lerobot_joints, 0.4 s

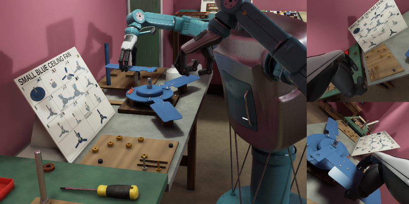R joints 128 99 -95 110 116 -69 -40, 467 -422 132, 5 4 -100, 66 75 6, 71, tips 16 3 124, 21 90 125, 4 90 125. L joints 128 64 -63 130 95 -95 52, 465 230 274, 0 0 -100, -97 25 0, 11, tips 18 -28 106, 17 -66 108, 6 -43 74. Torso joints 96. Base. Camera 928 1211 616, -31 -88 -36, -94 33 -2
{"right_j1.pos": 128.0, "right_j2.pos": 99.0, "right_j3.pos": -95.5, "right_j4.pos": 109.9, "right_j5.pos": 116.1, "right_j6.pos": -69.4, "right_j7.pos": -39.7, "right_grip.pos": 74, "right_thumb_x.pos": 16.1, "right_thumb_y.pos": 3.4, "right_thumb_z.pos": 124.4, "right_index_x.pos": 21.0, "right_index_y.pos": 89.6, "right_index_z.pos": 125.4, "right_middle_x.pos": 4.2, "right_middle_y.pos": 90.3, "right_middle_z.pos": 125.3, "left_j1.pos": 128.3, "left_j2.pos": 64.1, "left_j3.pos": -62.5, "left_j4.pos": 129.6, "left_j5.pos": 94.7, "left_j6.pos": -95.5, "left_j7.pos": 52.5, "left_grip.pos": 12, "left_thumb_x.pos": 17.7, "left_thumb_y.pos": -28.1, "left_thumb_z.pos": 106.2, "left_index_x.pos": 17.4, "left_index_y.pos": -65.6, "left_index_z.pos": 107.8, "left_middle_x.pos": 6.4, "left_middle_y.pos": -43.1, "left_middle_z.pos": 74.1, "t1.pos": 96.2, "forward.pos": 0.0, "left.pos": 0.0, "turn_left.pos": 0.0}

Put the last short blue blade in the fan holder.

{"right_j1.pos": 121.3, "right_j2.pos": 79.8, "right_j3.pos": -98.0, "right_j4.pos": 93.9, "right_j5.pos": 122.8, "right_j6.pos": -62.1, "right_j7.pos": -49.3, "right_grip.pos": 59, "right_thumb_x.pos": 15.3, "right_thumb_y.pos": 11.4, "right_thumb_z.pos": 124.4, "right_index_x.pos": 21.3, "right_index_y.pos": 83.3, "right_index_z.pos": 125.9, "right_middle_x.pos": 4.2, "right_middle_y.pos": 89.5, "right_middle_z.pos": 125.2, "left_j1.pos": 128.3, "left_j2.pos": 64.2, "left_j3.pos": -62.5, "left_j4.pos": 129.6, "left_j5.pos": 94.7, "left_j6.pos": -95.4, "left_j7.pos": 52.5, "left_grip.pos": 12, "left_thumb_x.pos": 17.6, "left_thumb_y.pos": -28.4, "left_thumb_z.pos": 106.7, "left_index_x.pos": 17.4, "left_index_y.pos": -65.1, "left_index_z.pos": 107.9, "left_middle_x.pos": 6.4, "left_middle_y.pos": -43.1, "left_middle_z.pos": 74.3, "t1.pos": 96.2, "forward.pos": -0.1, "left.pos": -0.1, "turn_left.pos": 0.0}
